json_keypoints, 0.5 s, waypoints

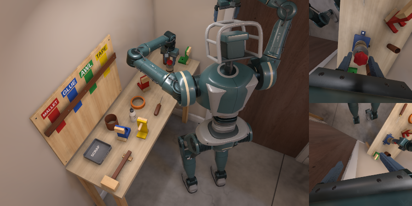R 395 -133 504, 0 0 -100, 0 100 0, 110. L 468 172 172, 0 -1 -100, 65 76 0, 49. Base. Camera -795 513 1421, 60 -10 -79, -23 -97 -4
{"right": {"points": [394.9, -132.7, 624.0, 394.9, -197.7, 504.0, 394.9, -67.7, 504.0]}, "left": {"points": [467.3, 173.3, 292.4, 490.1, 198.1, 172.3, 445.5, 146.0, 172.6]}, "base": [0.0, 0.0, 0.000]}

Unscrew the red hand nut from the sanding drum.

{"right": {"points": [394.8, -132.8, 624.0, 394.9, -197.8, 504.0, 394.9, -67.8, 504.0]}, "left": {"points": [467.5, 173.4, 292.4, 466.6, 196.0, 172.2, 469.3, 148.5, 172.6]}, "base": [-0.3, -0.1, 0.000]}
